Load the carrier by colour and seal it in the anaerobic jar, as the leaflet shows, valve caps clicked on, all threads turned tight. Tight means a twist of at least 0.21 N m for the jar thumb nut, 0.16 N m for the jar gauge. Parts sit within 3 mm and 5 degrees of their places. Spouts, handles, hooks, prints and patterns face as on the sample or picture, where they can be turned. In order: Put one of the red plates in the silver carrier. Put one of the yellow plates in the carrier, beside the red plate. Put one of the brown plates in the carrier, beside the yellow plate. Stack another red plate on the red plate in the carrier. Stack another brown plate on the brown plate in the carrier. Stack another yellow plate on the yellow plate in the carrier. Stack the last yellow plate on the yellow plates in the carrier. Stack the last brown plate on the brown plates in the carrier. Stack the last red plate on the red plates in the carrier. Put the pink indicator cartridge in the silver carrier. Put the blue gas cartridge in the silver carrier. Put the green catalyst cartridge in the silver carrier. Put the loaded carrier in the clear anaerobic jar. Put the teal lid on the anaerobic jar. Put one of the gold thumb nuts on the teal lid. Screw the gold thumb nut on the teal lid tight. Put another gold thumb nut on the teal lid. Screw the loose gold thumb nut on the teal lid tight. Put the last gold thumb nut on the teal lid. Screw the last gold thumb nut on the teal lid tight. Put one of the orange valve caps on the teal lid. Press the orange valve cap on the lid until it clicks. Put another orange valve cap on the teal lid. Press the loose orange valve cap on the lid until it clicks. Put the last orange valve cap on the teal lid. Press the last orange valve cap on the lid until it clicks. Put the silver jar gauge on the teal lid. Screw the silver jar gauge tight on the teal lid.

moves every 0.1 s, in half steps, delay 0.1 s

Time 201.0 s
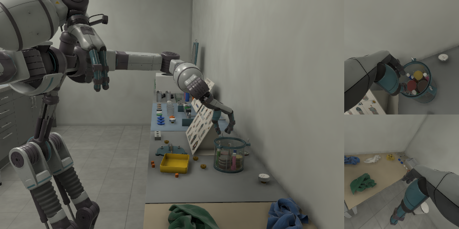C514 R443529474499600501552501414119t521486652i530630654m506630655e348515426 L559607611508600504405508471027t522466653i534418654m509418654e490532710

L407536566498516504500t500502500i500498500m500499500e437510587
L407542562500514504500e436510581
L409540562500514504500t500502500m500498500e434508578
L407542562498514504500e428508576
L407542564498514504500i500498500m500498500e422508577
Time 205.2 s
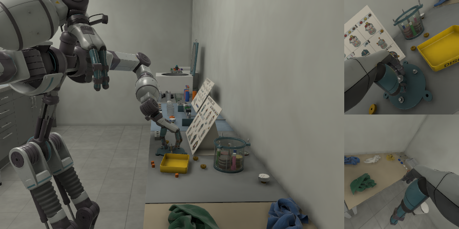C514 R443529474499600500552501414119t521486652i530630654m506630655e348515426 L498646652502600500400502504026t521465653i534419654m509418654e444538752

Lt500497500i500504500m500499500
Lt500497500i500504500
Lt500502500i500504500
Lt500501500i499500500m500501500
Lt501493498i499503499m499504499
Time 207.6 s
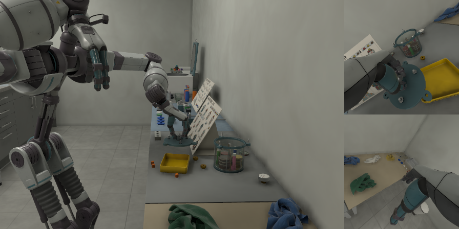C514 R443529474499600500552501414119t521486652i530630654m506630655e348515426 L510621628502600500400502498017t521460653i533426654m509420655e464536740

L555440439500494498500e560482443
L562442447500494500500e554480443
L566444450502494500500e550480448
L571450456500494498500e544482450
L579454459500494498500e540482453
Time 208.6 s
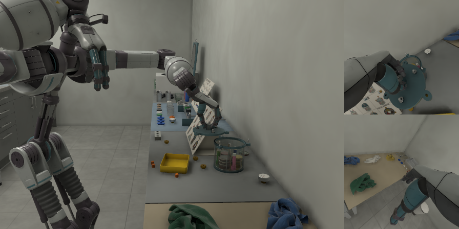C514 R443529474499600500552501414119t521486652i530630654m506630655e348516426 L550600607502600501401502487017t521460653i533426654m509420655e489528713

L597490506500494498500e516498475
L589500513500494498500m500513494e514500477
L578510516e512504479
L559510513500498498500
L539508511500498498500
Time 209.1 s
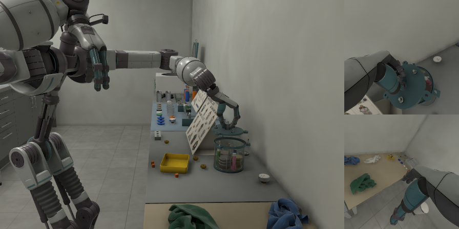C514 R443529474499600500552501414119t521486652i530630654m506630655e348515426 L572601609502600501401502483017t521460653i533426654m509420654e493528707

L517504507
hold
hold
hold
hold
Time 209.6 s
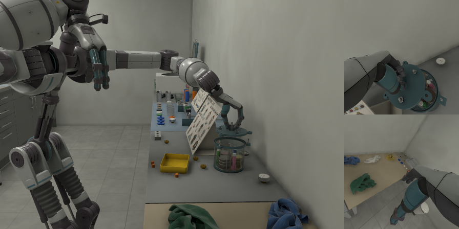C514 R443529474499600500552501414119t521486652i530630654m506630655e348515426 L574602610502600501402502483017t521460653i533426654m509420654e493529706

hold
L500496500
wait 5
L498494500
hold
hold
L498496500
hold
L498496498
L495498490
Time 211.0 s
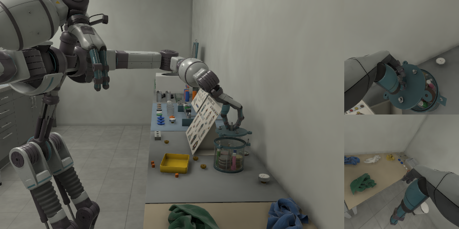C514 R443529474499600500552501414119t521486652i530630654m506630655e348515426 L574602610503600501402503483017t521460653i533426654m509420654e493529706

L492500481
L490502471502498500500
L487504467
L490506471e512500477
L492506481e509498483
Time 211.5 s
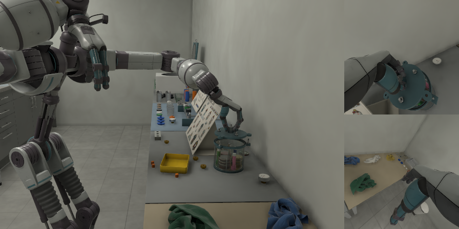C514 R443529474499600500552501414119t521486652i530630654m506630655e348515426 L572604603502600501402503482017t521460653i533426654m509420654e496530701

L497502492e505498492
hold
L498496502
hold
hold
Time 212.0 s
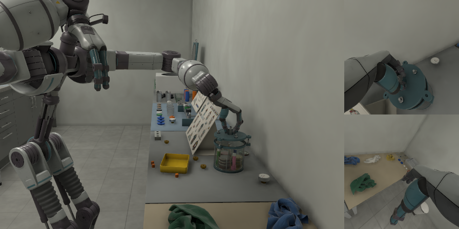C514 R443529474499600500552501414119t521486652i530630654m506630655e348516426 L572605603503600501402503482017t521460653i533426654m509420654e496530701

hold
Li499509497m499514494
L498498500
hold
hold
L500494500
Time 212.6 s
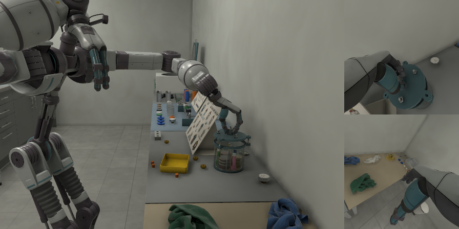C514 R443529474499600500552501414119t521486652i530630654m506630655e348516426 L571605603503600501402503482017t521460653i534426654m509420654e496530701

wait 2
L500498500
L500500500
L500504500
L500506500
L500506500
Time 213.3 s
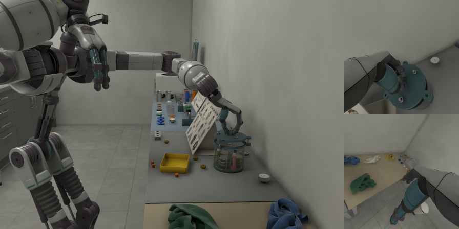C514 R443529474499600500552501414119t521486652i530630654m506630655e348516426 L572607603502600501402503482017t521460653i534426654m509420654e496531700

L500506500
L498506500
L498506500
L498506500
L500506500
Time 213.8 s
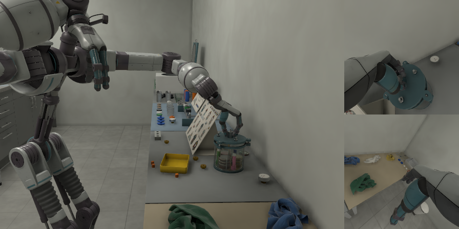C514 R443529474499600500552501414119t521486652i530630654m506630655e348516426 L572609603502600501402503482017t521460653i534426654m509420654e496532700

L500506498
L500506498
L498506500
L498506500
L500504500
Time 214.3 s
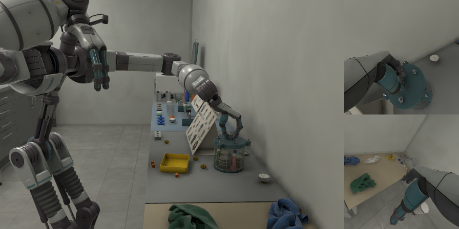C514 R443529474499600500552501414119t521486652i530630654m506630655e348516426 L572612603503600501402503482017t521460653i534426654m509420654e496534700

L500504500
hold
L500496500
hold
hold
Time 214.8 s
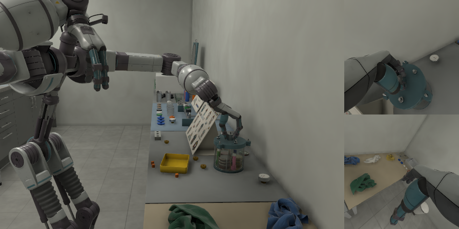C514 R443529474499600501552501414119t521486652i530630654m506630655e348516426 L572612602503600502402503482017t521460653i534426654m509420654e496534700

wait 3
L498500500t501482494i498507498m500511495
Lt500493498i499503499m500504498
Lt500501500i500499500m499500500
Lm499500500
Lt500501500i500499500m500499500
Li500499500
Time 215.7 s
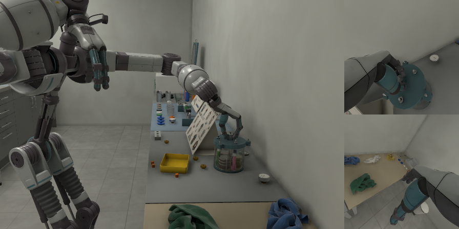C514 R443529474499600500552501414119t521486652i530630654m506630655e348516426 L571612602503600501402503482021t521463653i534424654m508418655e496534700

Lt500502500i500497500m501498500
Lt500507500i500491500m500494500
Lt500509500i500490500m500492500
Lt500506500m500496500
Lm501500500
Lm500503500
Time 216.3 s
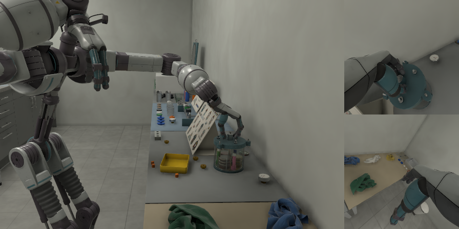C514 R443529474499600500552501414119t521486652i530630654m506630655e348516426 L571612603503600502402503482038t521471653i534414654m509411655e496534700

Lm500502500
hold
hold
Lt501499500
hold
L502500500
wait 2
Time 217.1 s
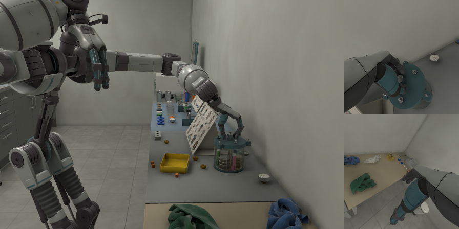C514 R443529474499600500552501414119t521486652i530630654m506630655e348516426 L572612603503600502402503482036t521470653i534414654m509414655e496534700

hold
L500484500
L498466500
L487444507500506502500
L469438519500512502500e479468542
L444448533500524502500e463472567
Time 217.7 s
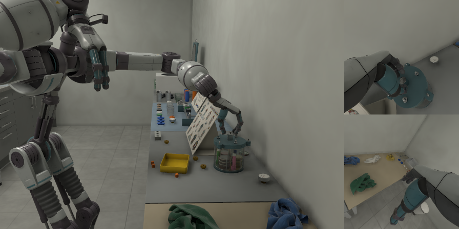C514 R443529474499600501552501414119t521486652i530630654m506630655e348516426 L569603604502600501401502486036t521470653i534414654m509414655e494530704

L425474542500532502500e449484584
L414508549498536502500e439500589
L414532549498536502500e435508588
L417556545498536504500e436518579
L423572540500534504500e441520567
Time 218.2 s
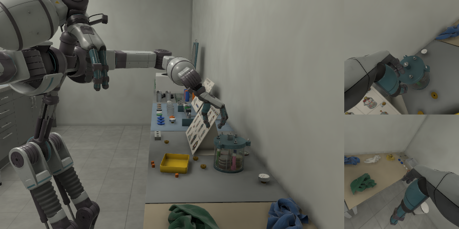C514 R443529474499600501552501415119t521486652i530630654m506630655e348516426 L548605615502600501401501516036t522470653i534414654m509414655e480529725

L437586535500528502500
L448594528498522502500
L460604523498518504500
L467604519500514502500e485530511
L473598514500512500500e491526507
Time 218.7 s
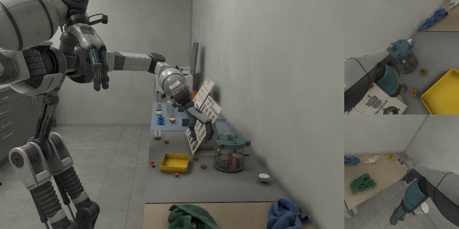C514 R443529474499600501552501414119t521486652i530630654m506630655e348516426 L535629622500600501406500535036t522470653i534414654m509414655e471537733

L477584512498510500500e492524503
L481564510498508502500
L487540507
L494520504500502500500
hold
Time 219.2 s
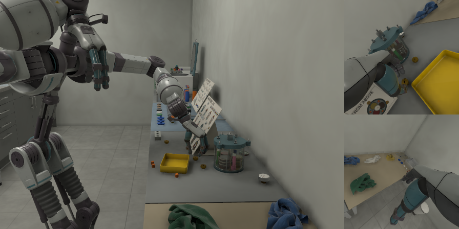C514 R443529474499600500552501414119t521486652i530630654m506630655e348515426 L531644625499600500409499541036t522470653i534414654m509414655e470542734

hold
L500500498
hold
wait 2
L500508500
L500518500
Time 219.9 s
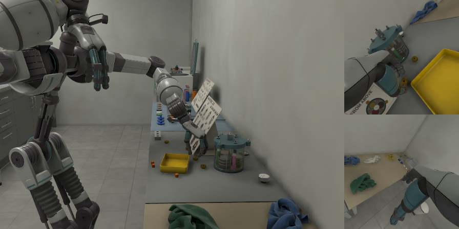C514 R443529474499600500552501414119t521486652i530630654m506630655e348515426 L531644624500600500409500541036t522470653i534414654m509414655e470542734

L500526498
L500526498
L500522498
L500514500
L500506502
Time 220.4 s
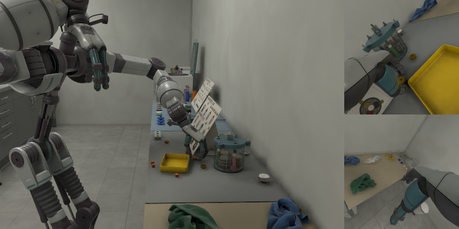C514 R443529474499600500552501414119t521486652i530630654m506630655e348515426 L531649624500600500409500541036t522470653i534414654m509414655e471545732

hold
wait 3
L500500500t499501501
L500498500t499500501m500502500
Lt500496500i500504500m500505500
Lt500494500m500505500
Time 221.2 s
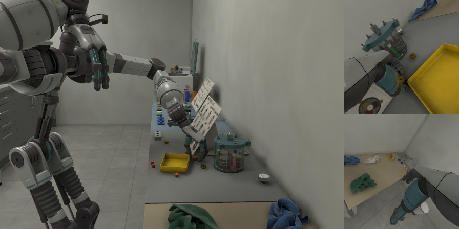C514 R443529474499600500552501414119t521486652i530630654m506630655e348515426 L531650624500600500409500541034t521469654i534414654m509416655e471545732

Lt500494500m500505500
Lt500495500i500504501m500505500
Lt500495500m500505500
Lt500495500i500505500m500502500
Lt500500499i500507500m500500499
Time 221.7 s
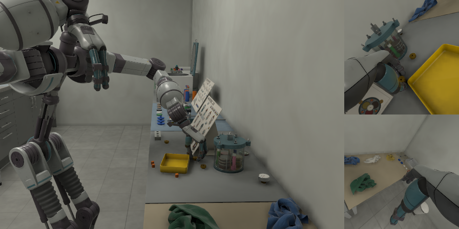C514 R443529474499600500552501414119t521486652i530630654m506630655e348515426 L531649624500600500409500541021t522463654i534421655m509421655e471545732

L500500500i500507499m500500499
Li500506499
Lt500495499i499501499m500502499
Lt501488498i499502499m500504499
Lt501486497i499503499m500505498
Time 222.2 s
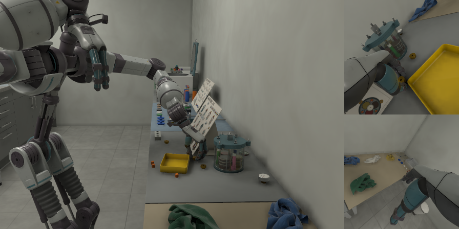C514 R443529474499600500552501414119t521486652i530630654m506630655e348515426 L531649624500600500409500541019t521462653i534425654m509421654e471545732

hold
Li499506499m499506498
Li499506498
hold
Lm500506498
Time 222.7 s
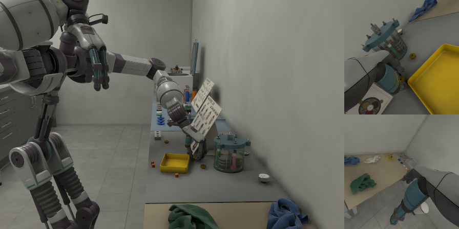C514 R443529474499600500552501414119t521486652i530630654m506630655e348515426 L531649624500600500409500541017t522461653i534426654m508421654e471545732

Lt501488497
L500498500m500507498
L500486500
L500468500t501487496
L504448500m500507497e495474510
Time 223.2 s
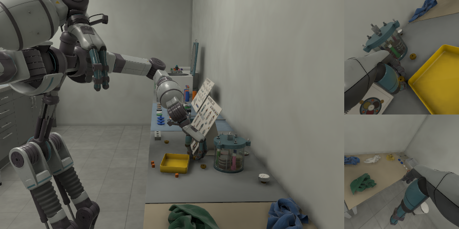C514 R443529474499600500552501414119t521486652i530630654m506630655e348515426 L531648624500600500409500541017t522461653i534426654m509421655e470544733

L508432499500498500500i499506498e495466512
L516420501500496500500t501486496m500508497e497466508
L524416504500492500500e497470506
L538416503500488500500e502470502
L552418504500484502500
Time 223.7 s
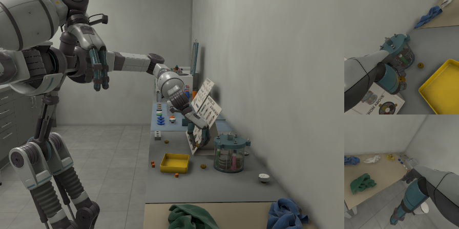C514 R443529474499600500552501414119t521486652i530630654m506630655e348516426 L536627625500600500406500535017t522461653i534426654m509421654e469536735

L563418505500482502500
L569420504502480500500
L575424506502476500500
L575432506500476500500e528474474
L575456506500476498500
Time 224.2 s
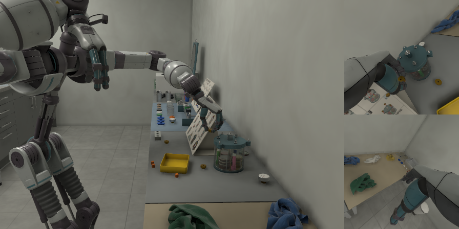C514 R443529474499600500552501414119t521486652i530630654m506630655e348516426 L554608626499600500402499517017t522461653i534426654m509421654e474530731

L573480506502478498500
L554504504502484500500
L536510503500488500500
L516510503
hold
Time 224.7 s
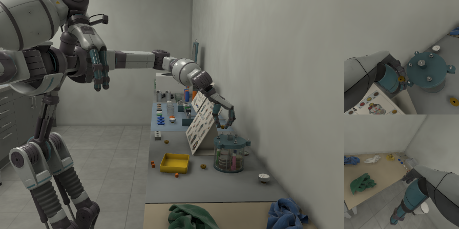C514 R443529474499600500552501414119t521486652i530630654m506630655e348516426 L567607627499600500400499504017t522461653i534426654m509421654e480530725

hold
hold
hold
hold
hold
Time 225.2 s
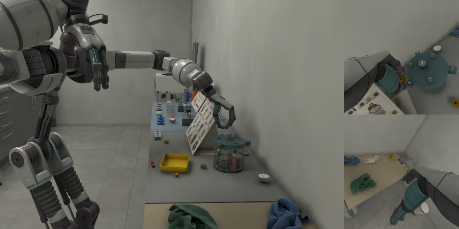C514 R443529474499600500552501414119t521486652i530630654m506630655e348516426 L566606627499600500400499504017t522461653i534426654m509421654e480530725

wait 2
L500500498m499509496
L500504494
L497506490
L495506490
L495504492
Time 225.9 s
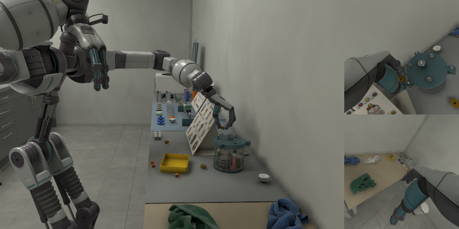C514 R443529474499600500552501414119t521486652i530630654m506630655e348516426 L566607626499600500400499504017t522461653i534426654m509422654e480530724

L495506492
L495506492
L495506492
L498508494
L498510496
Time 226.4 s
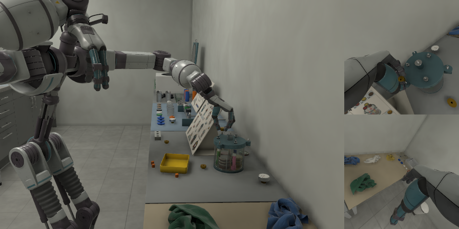C514 R443529474499600500552501414119t521486652i530630654m506630655e348515426 L565609624499600500400499504017t522461653i534426654m509422654e481531723

L500510498e504500496
L500510500e502496498
L500510500
L500510500
L500512500
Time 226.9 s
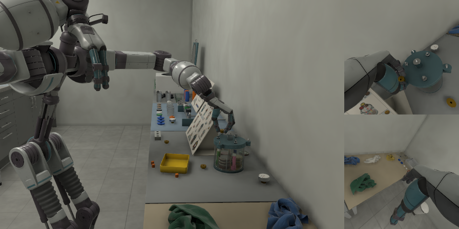C514 R443529474499600500552501414119t521486652i530630654m506630655e348515426 L565611624499600500400499504017t522461653i534426654m509422654e482531723

L500512500
hold
L498506500
L500500500
hold
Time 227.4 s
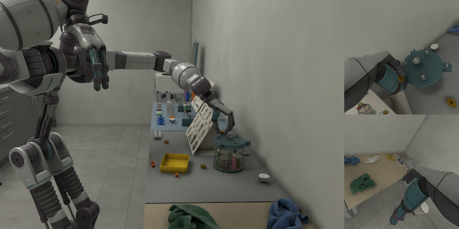C514 R443529474499600500552501414119t521486652i530630654m506630655e348515426 L565613624500600500400500504017t522461653i534426654m509422654e482532722

hold
hold
hold
hold
L498502500500512498500
L498504500500524498500
